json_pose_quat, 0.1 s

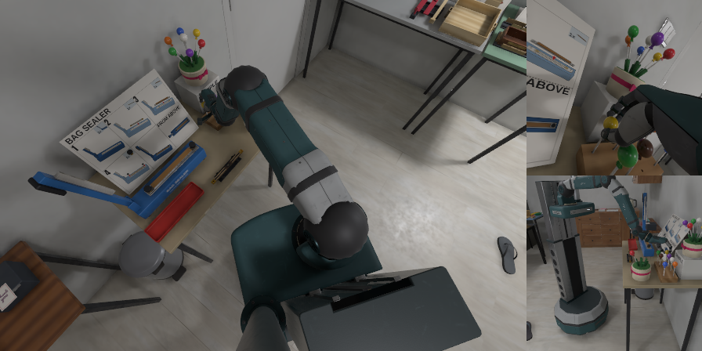R 763 208 114, 42 29 -86, 90 -1 43, 23, tips 15 29 124, 23 67 127, 3 66 127. Camera -2 157 938, 40 -11 -91, -27 -96 0
{"arm": {"position": [0.763, 0.208, 0.114], "rotation": [0.054, 0.662, 0.702, 0.258], "gripper": 0.023, "thumb": [0.015, 0.029, 0.124], "index": [0.023, 0.067, 0.127], "middle": [0.003, 0.066, 0.127]}}

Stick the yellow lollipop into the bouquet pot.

{"arm": {"position": [0.763, 0.208, 0.130], "gripper": 0.008, "thumb": [0.015, 0.036, 0.123], "index": [0.023, 0.065, 0.126], "middle": [0.003, 0.063, 0.126]}}
